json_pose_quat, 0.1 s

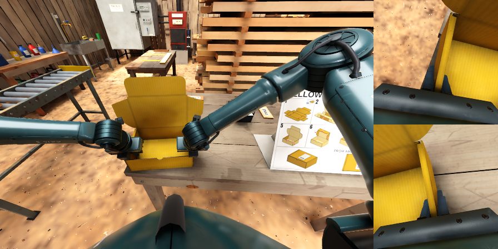R 443 -52 22, 46 0 -89, -1 -100 -1, 9. L 443 183 19, 37 0 -93, -1 -100 0, 9. Base. Camera 109 -7 452, 75 -6 -66, -9 -100 0
{"right": {"position": [0.443, -0.052, 0.022], "rotation": [0.002, -0.972, 0.007, -0.237], "gripper": 0.009}, "left": {"position": [0.443, 0.183, 0.019], "rotation": [0.001, -0.982, 0.004, -0.190], "gripper": 0.009}, "base": [0.000, 0.000, 0.000]}

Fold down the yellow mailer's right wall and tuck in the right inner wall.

{"right": {"position": [0.444, -0.054, -0.001], "rotation": [0.002, -0.970, 0.007, -0.241], "gripper": 0.007}, "left": {"position": [0.445, 0.183, 0.017], "rotation": [0.002, -0.982, 0.004, -0.190], "gripper": 0.007}}
